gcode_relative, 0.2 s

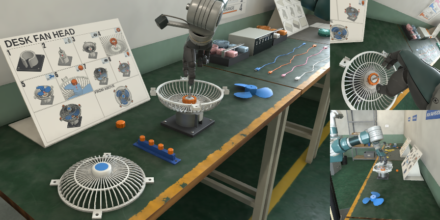R 466 -74 155, 1 0 -100, 34 -94 0, 51, tips 15 14 124, 24 80 125, 6 79 125, -10 40 66, -22 39 60. Base. Camera 252 803 478, 28 -86 -43, -95 -32 2

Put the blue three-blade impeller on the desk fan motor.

G91 G1 X0.7 Y-0.9 Z-0.4
M100 (base) -3.5 7.6 -1.7
